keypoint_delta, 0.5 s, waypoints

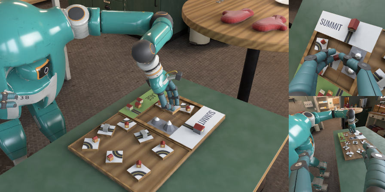R -370 403 640, 66 34 68, 71 5 -71, 126, tips 0 -75 146, 12 74 147, -12 74 147. L 102 601 846, 44 89 6, -29 20 -93, 7, tips 0 12 145, 12 -10 145, -12 -14 147. Base. Camera 679, 0 55 83, 100 -1 0

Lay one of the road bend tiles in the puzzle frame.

R500501500500500500500500499 L427502484486506523481507509t500496499i500500500m500505498 B500500500
